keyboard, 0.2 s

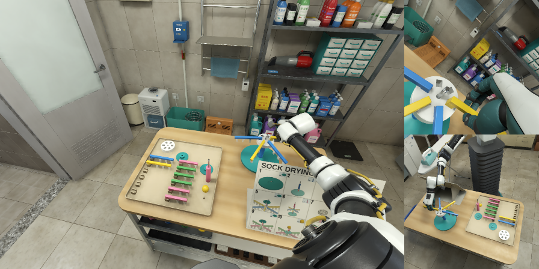R 380 602 644, 6 99 10, 12 -11 99, 6, tips 14 36 124, 23 58 125, 6 57 125, -10 43 56, -22 42 51. Base. Head -30 42. Camera 790, 0 67 74, 100 0 0

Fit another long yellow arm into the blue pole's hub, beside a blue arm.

> f2 x6
